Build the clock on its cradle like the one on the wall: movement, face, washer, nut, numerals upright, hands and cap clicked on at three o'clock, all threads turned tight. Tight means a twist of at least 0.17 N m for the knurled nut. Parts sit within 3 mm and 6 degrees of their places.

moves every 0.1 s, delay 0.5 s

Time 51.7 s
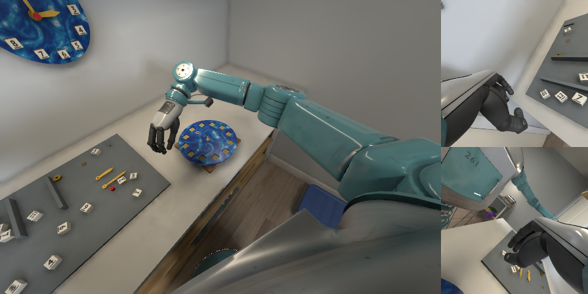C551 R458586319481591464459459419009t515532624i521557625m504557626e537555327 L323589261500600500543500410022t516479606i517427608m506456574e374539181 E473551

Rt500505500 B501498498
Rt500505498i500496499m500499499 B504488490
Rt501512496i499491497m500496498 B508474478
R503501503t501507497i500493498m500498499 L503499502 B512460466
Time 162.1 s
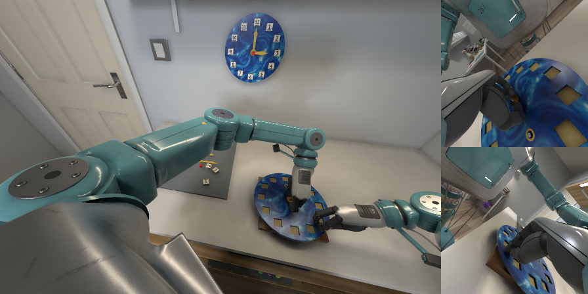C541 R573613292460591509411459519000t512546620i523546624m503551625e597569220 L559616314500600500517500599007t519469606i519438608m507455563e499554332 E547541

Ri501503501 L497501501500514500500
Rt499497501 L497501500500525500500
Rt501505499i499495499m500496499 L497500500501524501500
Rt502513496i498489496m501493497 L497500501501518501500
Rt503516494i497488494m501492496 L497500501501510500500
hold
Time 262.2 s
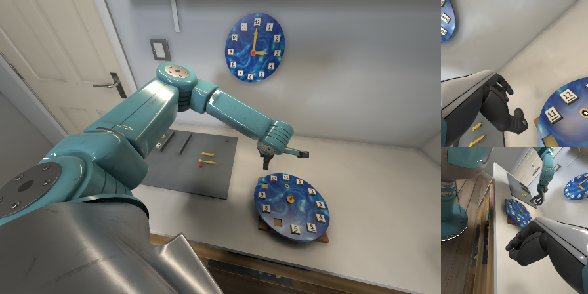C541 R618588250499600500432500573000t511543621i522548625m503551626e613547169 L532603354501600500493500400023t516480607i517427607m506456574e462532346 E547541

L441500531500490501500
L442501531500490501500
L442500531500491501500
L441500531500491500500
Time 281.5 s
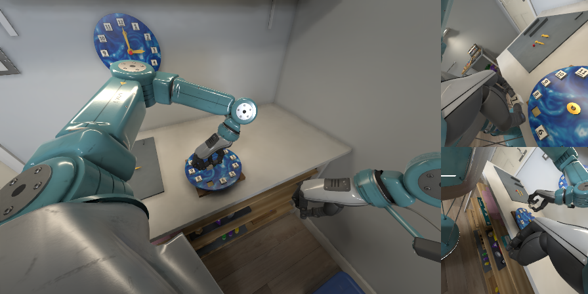C541 R552588291500600500415500553000t511542621i522548625m503551626e605549217 L490593331500600500591500542008t518470607i518438609m507456563e447529345 E547541

R500500499 L500524500
L500534499
L500534499
L500528499
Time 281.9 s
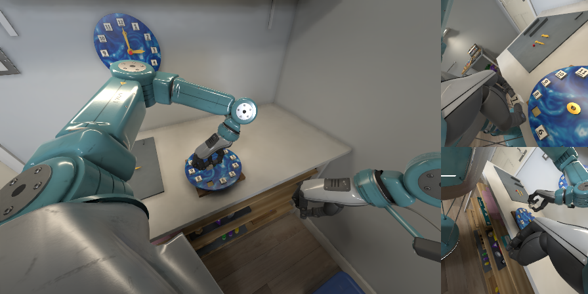C541 R552588291500600500415500553000t511542621i522548625m503551626e605549217 L490593331500600500591500542009t519470607i518438608m507455563e447530345 E547541

L500518500
L500510500e505501500
L500505500
hold
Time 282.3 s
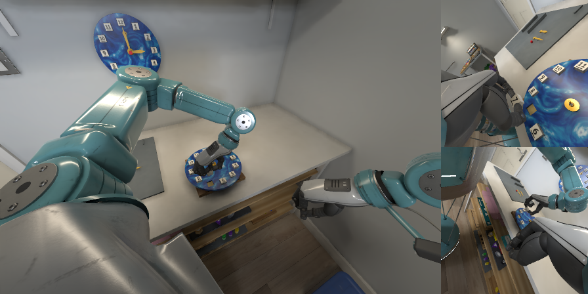C541 R552588291500600500415500553000t511542621i522548625m503551626e605549217 L490606331500600500591500542009t519470607i518438608m507455563e449535346 E547541

hold
hold
hold
L501503499502501501500
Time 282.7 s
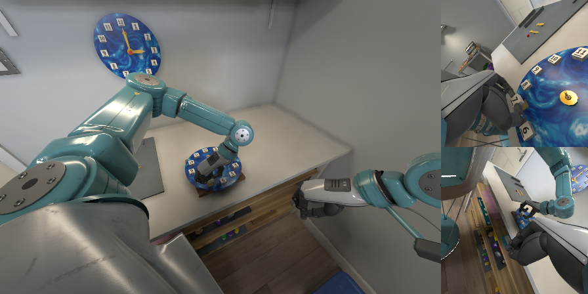C541 R552588291500600500415500553000t511542621i522548625m503551626e605549217 L490611331500600500591500542009t519470607i518438608m507455563e451537346 E547541

L501507499503501502500
L500509499502501501500
L500509499501501500500
L500507499
L500505500
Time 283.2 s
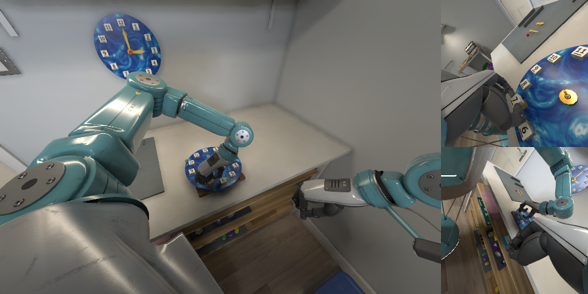C541 R552589291500600500415500553000t511542621i522548625m503551626e605549217 L490612331500600500591500542009t519470607i518438608m507455563e451537346 E547541

L500503500
hold
hold
L500502500500500501500
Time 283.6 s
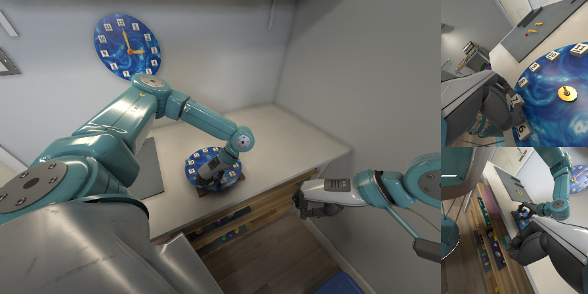C541 R552589291500600500415500553000t511542621i522548625m503551626e605549217 L490616331499600503591500541009t519470607i518438608m507455563e453538346 E547541

hold
hold
Lt499497499i500505498
L500502501500501501500t499500500i500501500
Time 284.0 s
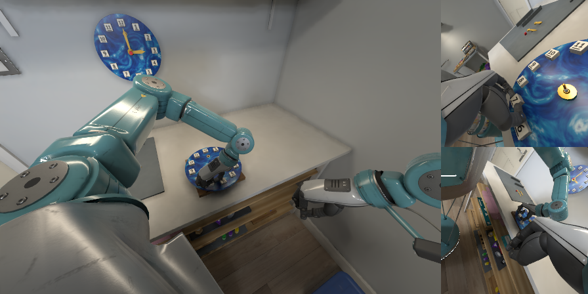C541 R552589291500600500415500553000t511542621i522548625m503551626e605549217 L490616331499600503591499541009t519470607i518438608m507455563e453538346 E547541

Lt500501500i500499500
L500502500t500502500i500498500
Lt500503500i500498499
L500500500t500504500i500497499
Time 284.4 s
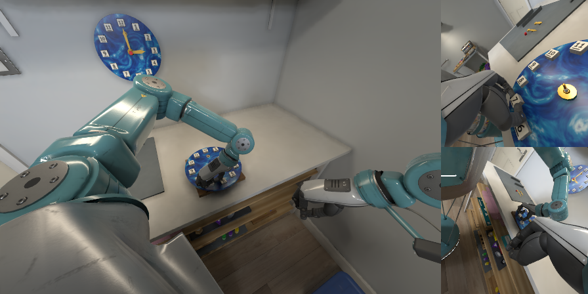C541 R552589291500600500415500553000t511542621i522548625m503551626e605549217 L490616331499600504591499541009t519470607i518438608m507455563e453538346 E547541

L499493500499499500500t499510501i499492499m500501504
L498484501499497500500t498510501m500502507
L495473502500488501500t498505500i499495500m500501508
L490468503500477501500t499499499m500501507
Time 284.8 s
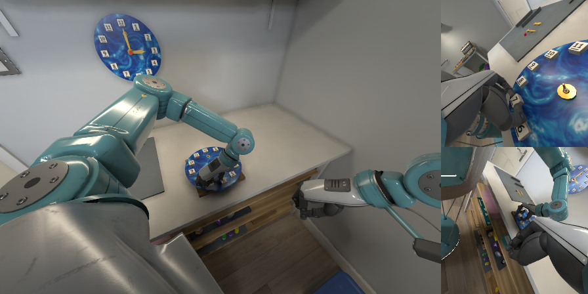C541 R552589291500600500415500553000t511542621i522548625m503551626e605549217 L490616331499600504592499540011t519471606i518436609m507455563e454538346 E547541

L484477505499466500500m500500505e464494494
L481490506499458499500e458500491
L479497506500454500500t500499500e453506487
L478500506500453500500e452509483
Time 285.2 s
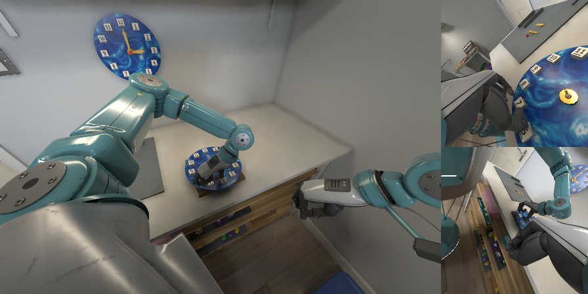C541 R552589291500600500415500553000t511542621i522548625m503551626e605549217 L489607331498600504586500551023t517481607i517428608m507456570e450536346 E547541

L477500507500453500500
L476500507500453500500
L476500507500454500500
L476501507500454499500m500500501
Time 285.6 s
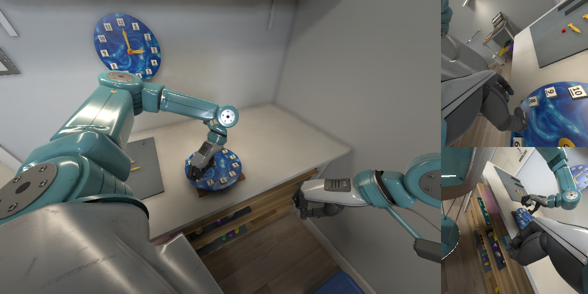C541 R552588291500600500415500553000t511542621i522548625m503551626e605549217 L481603333497600502547500588021t517478606i517428608m507457574e432536342 E547541

L475500507500454499500
L474500508500454500500e461518453
L473500508500454500500
L473501507500454500500
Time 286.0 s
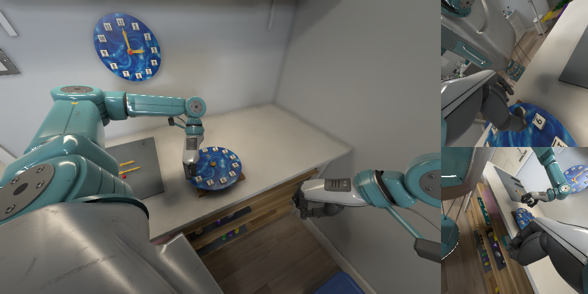C541 R552588291500600500415500553000t511542621i522548625m503551626e605549217 L471603336497600500479500598021t517478606i517428608m507457574e410541330 E547541

L472500507500454500500e475511447
L471500508501454500500e481510447
L470500509501454500500e485505448
L469500509500454500500e489501451
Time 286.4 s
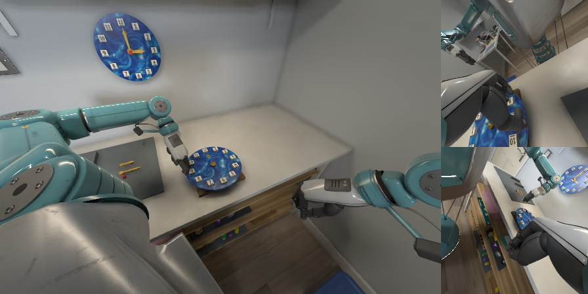C541 R552588291500600500415500553000t511542621i522548625m503551626e605549217 L460603340499600498421500562020t517478606i517428608m507457574e393548311 E547541

L468500509500455500500e493497456
L467500509500455500500e495494458
L466500509500455500500e498492465
L464500510500455501500e498483472
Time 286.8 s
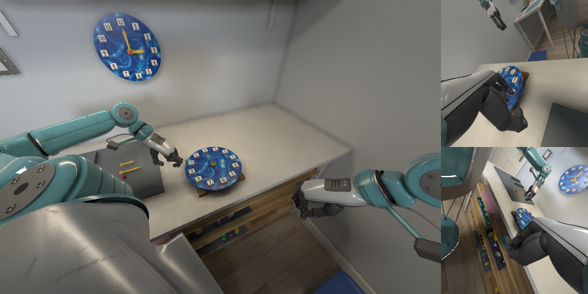C541 R552588291500600500415500553000t511542621i522548625m503551626e605549217 L448603343500600499400500497020t517478606i517428608m507457574e384552288 E547541

L461500511501456501500e498466481
L460500512501457500500e499462490
L458500512500458500500e500470497
L455501513500459500500e501487500
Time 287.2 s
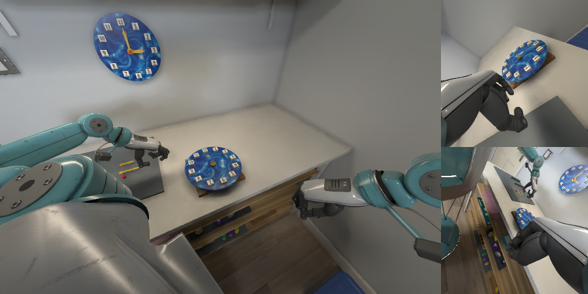C541 R552588291500600500415500553000t511542621i522548625m503551626e605549217 L432603348501600499430500429020t517478606i517428608m507457574e381550270 E547541

L451504514500461500500e500506502
L449509515500463501500e499514506
L453519514500470501500e499506514
L461527512500478501500e500496521
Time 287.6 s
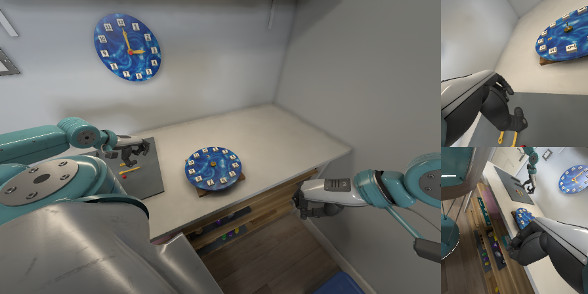C541 R552589291500600500415500553000t511542621i522548625m503551626e605549217 L416603352501600500478500402020t517478606i517428608m507457574e381536265 E547541

L475524507500487501500e500497516
L488515503500494500500e500504508
L496507501500498500500
hold
